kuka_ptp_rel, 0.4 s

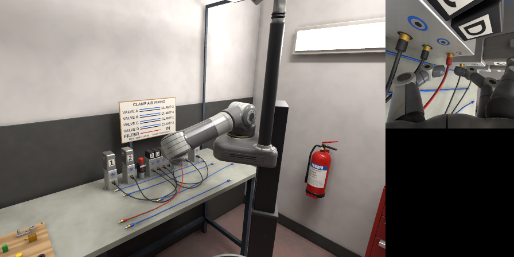R joints -58 100 -56 122 117 16 18, 495 -242 83, 25 -77 -58, -23 -63 74, 18, tips 0 -22 157, 30 124 157, 0 19 160, -30 125 157. Torso joints 989. Base. Camera -36 1106 720, 29 -92 -27, -95 -30 2

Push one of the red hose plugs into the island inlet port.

PTP_REL {A1 -2.66, A2 -4.31, A3 0.64, A4 3.66, A5 -1.57, A6 -1.96, A7 1.04}
GRIP(18.5)
